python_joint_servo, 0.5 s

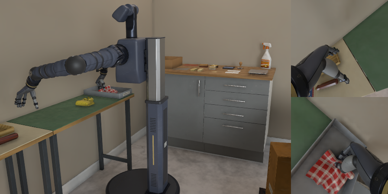R joints 68 63 -86 78 77 -57 24, 544 -438 34, -35 3 -94, 93 -8 -35, 0, tips 15 31 124, 21 45 124, 3 45 125, -13 47 122, -28 49 109. L joints 44 89 -56 104 78 -43 14, 493 469 145, -1 0 -100, -99 10 1, 96, tips 15 12 123, 21 -106 124, 4 -106 126, -13 -107 121, -28 -105 102. Torso joints 710. Base. Camera -706 1667 585, 36 -90 -25, -93 -37 -2
right.servo_j([1.186, 1.106, -1.504, 1.368, 1.338, -1.000, 0.414])
right.gripper.move(0.000)
right.move_thumb(0.015, 0.031, 0.124)
right.move_index(0.021, 0.045, 0.124)
right.move_middle(0.003, 0.045, 0.125)
right.move_ring(-0.013, 0.047, 0.122)
right.move_little(-0.028, 0.049, 0.109)
left.servo_j([0.763, 1.557, -0.971, 1.822, 1.360, -0.744, 0.242])
left.gripper.move(0.096)
left.move_thumb(0.015, 0.012, 0.123)
left.move_index(0.021, -0.106, 0.124)
left.move_middle(0.004, -0.106, 0.126)
left.move_ring(-0.013, -0.107, 0.121)
left.move_little(-0.028, -0.105, 0.102)
torso.move(0.710)
base.move(0.000, 0.000, 0.000)

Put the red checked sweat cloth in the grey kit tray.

right.servo_j([1.186, 1.001, -1.491, 1.195, 1.369, -1.017, 0.337])
right.move_thumb(0.017, 0.047, 0.118)
right.move_index(0.020, 0.037, 0.120)
right.move_middle(0.005, 0.042, 0.122)
right.move_ring(-0.012, 0.048, 0.122)
left.servo_j([0.764, 1.556, -0.971, 1.821, 1.360, -0.745, 0.242])
left.move_thumb(0.015, 0.012, 0.124)
left.move_middle(0.004, -0.107, 0.126)
